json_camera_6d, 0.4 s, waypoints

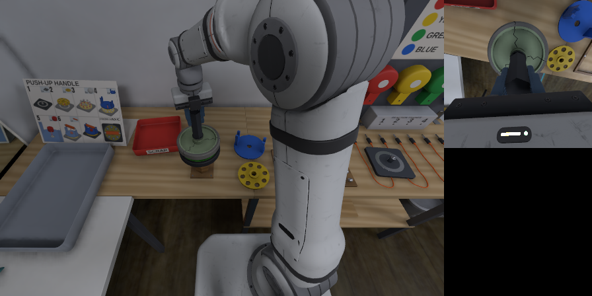R -87 -93 648, 0 63 78, 95 -24 19, 32. Base. Camera 742, 0 -63 -78
{"arm": {"position": [-0.087, -0.093, 0.648], "rotation": [-0.303, -0.742, 0.598, 0.953, -0.235, 0.191], "gripper": 0.032}, "base": [0.000, 0.000, 0.000]}

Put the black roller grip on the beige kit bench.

{"arm": {"position": [-0.087, -0.092, 0.647], "rotation": [-0.286, -0.746, 0.601, 0.958, -0.222, 0.181], "gripper": 0.046}, "base": [0.000, 0.000, 0.000]}
